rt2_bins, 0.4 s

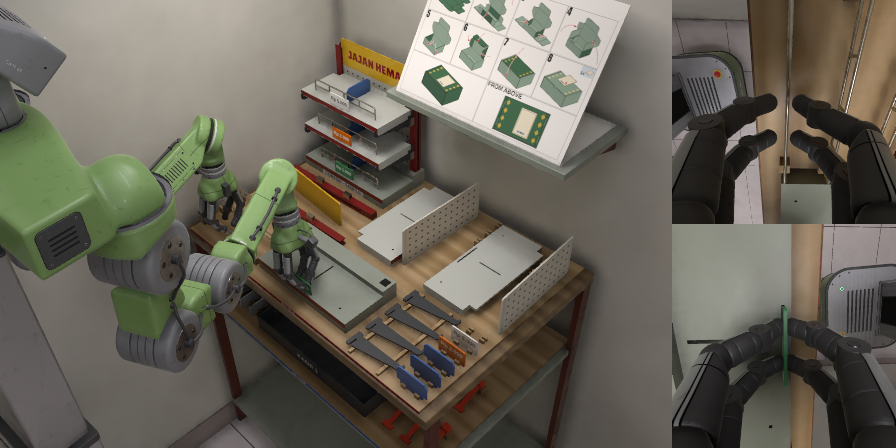R 485 -70 914, -7 -21 -98, -100 7 6, 0, tips 19 -5 146, 18 8 146, -18 7 145, -18 -6 145. L 501 209 928, 0 0 -100, 100 -9 0, 12, tips 18 14 147, 18 -14 147, -18 -14 147, -18 14 147. Base. Camera -279 -987 2062, 53 55 -64, 68 -73 -6

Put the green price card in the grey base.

0 128 128 128 128 128 128 252 128 115 133 128 146 137 128 145 136 128 111 135 130 128 114 128 128 128 231 128 128 128 128 128 128 128 128 128 128 128 128 128 128 128
